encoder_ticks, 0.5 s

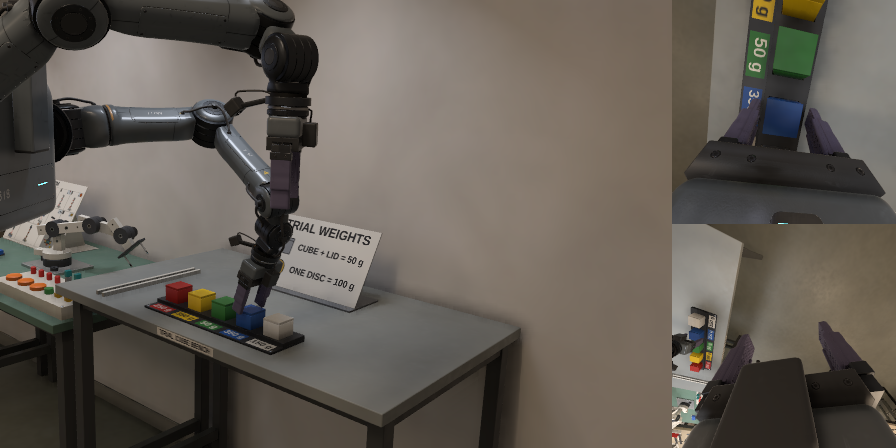R joints 133 6 -135 63 -78 55 136, 590 -152 420, 0 0 -100, 0 -100 0, 94. L joints 97 37 -127 88 -77 12 104, 444 344 67, -29 19 -94, 56 83 0, 64. Torso joints 474. Base. Camera 735 -1187 595, -6 98 -20, 100 7 5
3560,2113,506,2768,1160,2674,3590,94,3156,2472,599,3050,1172,2187,3228,64,474,0,0,2048

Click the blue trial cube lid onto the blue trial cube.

3557,2117,511,2773,1163,2667,3595,94,3216,2476,576,3089,1162,2220,3242,64,477,0,0,2048
